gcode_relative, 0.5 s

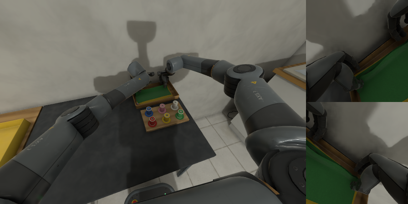R 744 -225 30, -9 -1 -100, 99 9 -9, 33, tips 17 22 123, 26 71 124, 6 71 124, -13 40 66. L 728 -43 35, -8 0 -100, -99 -9 8, 32, tips 17 -22 123, 26 -71 124, 6 -71 125, -13 -40 66. Base. Head -12 48. Camera 127 -16 553, 65 -14 -74, -21 -98 0

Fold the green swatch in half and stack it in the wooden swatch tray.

T1 G91 G1 X-0.8 Y-0.3 Z14.4 A0.2 B-0.3 C0.0 S33.1
T2 G91 G1 X-0.5 Y0.8 Z14.5 A0.0 B0.0 C0.0 S32.4
